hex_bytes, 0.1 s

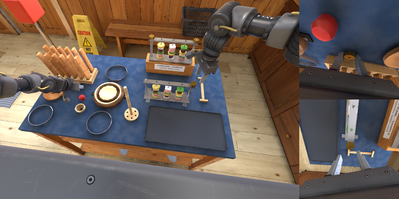R 250 533 467, 0 100 0, -18 0 98, 45. L -465 736 558, 7 83 56, -99 0 13, 36. Base. Head 7 58. Camera 755, 0 85 53, 100 0 0

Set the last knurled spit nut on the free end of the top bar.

800800800800800800977800800800800800800DA9800800800800800
